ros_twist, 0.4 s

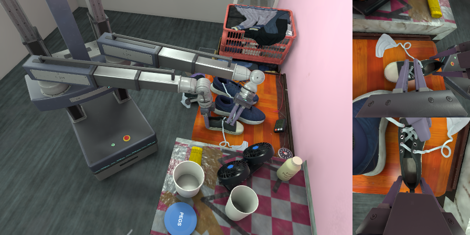R 571 416 32, 15 14 -98, 69 -72 0, 48. L 653 480 78, 18 -59 -79, -71 -63 31, 12. Camera 1034 -57 912, -52 31 -80, 53 85 -1

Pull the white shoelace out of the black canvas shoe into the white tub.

right_twist: {linear: {x: 0.000, y: 0.000, z: 0.000}, angular: {x: 0.00, y: 0.00, z: 0.00}}
right_gripper: {position: 0.039}
left_twist: {linear: {x: -0.019, y: 0.015, z: 0.017}, angular: {x: -0.11, y: -0.02, z: 0.00}}
left_gripper: {position: 0.020}
